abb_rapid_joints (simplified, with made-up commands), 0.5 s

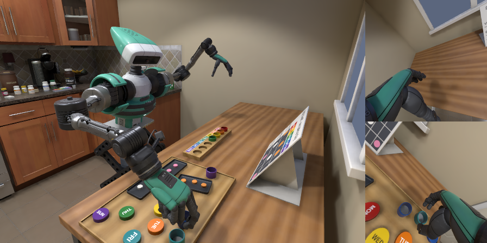R joints 100 71 -90 60 100 -55 -17, 599 -560 76, 0 1 -100, 100 5 0, 45, tips 15 17 124, 24 77 125, 6 77 125, -10 40 66, -21 39 60. L joints 124 85 -72 112 78 -104 45, 430 421 309, 1 0 -100, -91 -42 -1, 96, tips 15 12 123, 21 -106 124, 4 -106 125, -13 -107 122, -28 -104 102. Torso joints 210. Base. Camera 776 -893 464, -41 85 -34, 90 43 0
T_ROB_R: MoveAbsJ [100.2,71.3,-89.9,60.1,100.3,-55.1,-17.0], v10, fine, tool0;
T_ROB_R: g_MoveTo 44.6;
T_ROB_R: Set_thumb [15.1,17.1,124.2];
T_ROB_R: Set_index [23.8,76.9,125.5];
T_ROB_R: Set_middle [6.4,76.6,125.0];
T_ROB_R: Set_ring [-9.8,40.0,66.4];
T_ROB_R: Set_little [-21.3,39.1,59.8];
T_ROB_L: MoveAbsJ [123.8,85.1,-72.1,111.9,78.3,-103.5,44.7], v10, fine, tool0;
T_ROB_L: g_MoveTo 96.0;
T_ROB_L: Set_thumb [15.1,12.0,123.1];
T_ROB_L: Set_index [21.1,-105.7,124.2];
T_ROB_L: Set_middle [4.0,-106.2,125.3];
T_ROB_L: Set_ring [-12.5,-106.9,121.6];
T_ROB_L: Set_little [-28.1,-104.4,102.2];
Set_torso [210.1];
Set_base [0.0,0.0,0.0];

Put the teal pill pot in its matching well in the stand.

T_ROB_R: MoveAbsJ [99.5,69.8,-89.0,55.6,101.8,-55.5,-20.1], v40, fine, tool0;
T_ROB_R: g_MoveTo 44.4;
T_ROB_R: Set_thumb [15.2,16.6,124.2];
T_ROB_R: Set_index [23.8,76.8,125.0];
T_ROB_R: Set_middle [6.4,76.8,125.1];
T_ROB_R: Set_ring [-9.8,40.1,66.8];
T_ROB_R: Set_little [-21.0,39.1,60.1];
T_ROB_L: MoveAbsJ [123.8,85.1,-72.1,111.9,78.3,-103.6,44.7], v10, fine, tool0;
